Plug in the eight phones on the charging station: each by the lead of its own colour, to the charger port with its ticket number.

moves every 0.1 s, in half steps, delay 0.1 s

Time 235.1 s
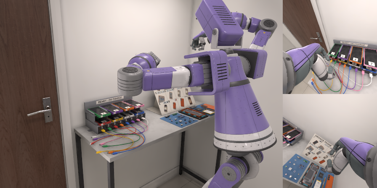C516 R592527608500600500436500577009t518530606i518564607m506543574r490540566e679492566 L486576527504594534599500490012t518472606i518434608m506456574r490460566e487544436

B500529501
B500530501
B500532500
B500534500
B500535500
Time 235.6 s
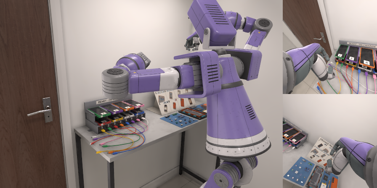C516 R579527597500600500436500577009t518530606i518564607m506543574r490540566e666492556 L473576516504594534599500490012t518472606i518434608m506456574r490460566e474544425

B500536501
B500537501
B500538501
B500539500
B500540500
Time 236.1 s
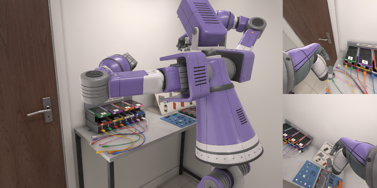C516 R561527582500600500436500577009t518530606i518564607m506543574r490540566e650492543 L455576501504594534600500490012t518472606i518434608m506456574r490460566e458544412

B500540500
B500541501
B500541501
B500541501
B500540500
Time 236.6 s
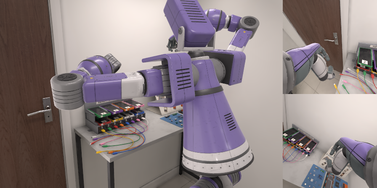C516 R545527570500600500436500577009t518530606i518564607m506543574r490540566e632492529 L439576488504594534600500490012t518472606i518434608m506456574r490460566e441544398

B500539500
B500539500
B500538501
B500538501
B500536501
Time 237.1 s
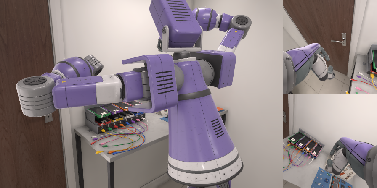C516 R529527556500600500436500577009t518530606i518564607m506543574r490540566e616492516 L423577474503594534600500491012t518472606i518434608m506456574r490460566e425544384

B500536500
B500535500
B500533500
B500531501
B500530501
